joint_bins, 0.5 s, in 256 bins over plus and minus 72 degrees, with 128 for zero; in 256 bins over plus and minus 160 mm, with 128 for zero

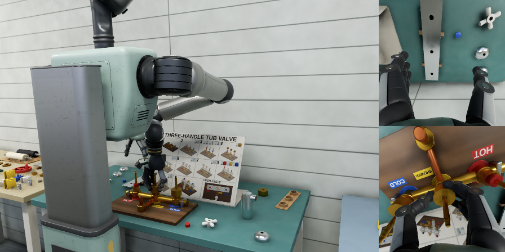R joints 81 8 -112 118 -71 -20 123, 309 11 79, 1 5 -100, 25 97 5, 38, tips 0 -24 144, 23 10 144, 0 32 147, -23 24 145. L joints 89 45 -106 95 -74 -3 45, 536 269 135, 1 0 -100, 8 100 0, 126, tips 0 76 145, 23 -73 146, 0 -74 147, -23 -75 147. Torso joints 824. Base. Camera -732 -697 545, 88 45 -17, 45 -89 -4

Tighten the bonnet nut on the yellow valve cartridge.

128 128 128 128 128 128 128 105 128 116 129 128 138 129 128 138 127 128 138 128 128 128 128 128 128 128 128 255 128 128 128 128 128 128 128 128 128 128 128 128 128 128 128 128
